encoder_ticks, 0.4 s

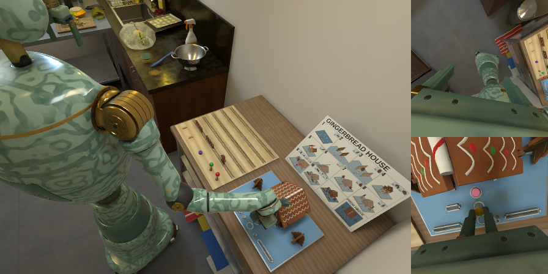R joints -12 22 73 75 55 -104 5, 71 -682 59, 9 -9 -99, -70 -71 0, 19. L joints 136 51 -110 117 158 -112 99, 346 223 520, 0 0 -100, 0 -100 0, 110. Torso joints 533. Base. Camera -287 -529 942, 62 16 -77, 29 -96 3
1915,2298,2880,2905,2672,865,2102,19,3599,2623,793,3379,3849,771,3170,110,533,0,0,2048

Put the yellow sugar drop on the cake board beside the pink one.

1913,2297,2868,2880,2653,909,2080,17,3599,2623,793,3379,3849,771,3170,110,533,0,0,2048
